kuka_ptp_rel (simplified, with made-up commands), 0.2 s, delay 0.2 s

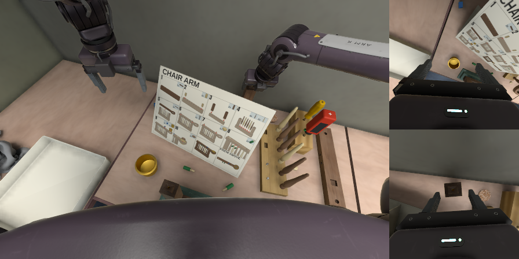R joints 98 46 -112 87 -58 -13 139, 630 -275 174, 42 -7 -91, -16 -99 0, 70. L joints 132 36 -123 102 -77 31 149, 489 192 333, 0 0 -100, 0 -100 0, 110. Torso joints 809. Base. Camera 125 -3 684, 51 -2 -86, -4 -100 0

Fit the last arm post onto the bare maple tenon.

R: PTP_REL {A1 -0.89, A2 -0.74, A3 -0.10, A4 -1.51, A5 0.89, A6 0.10, A7 -0.66}
L: PTP_REL {A1 -0.01, A2 -0.02, A3 -0.02, A4 -0.05, A5 0.00, A6 0.01, A7 -0.04}
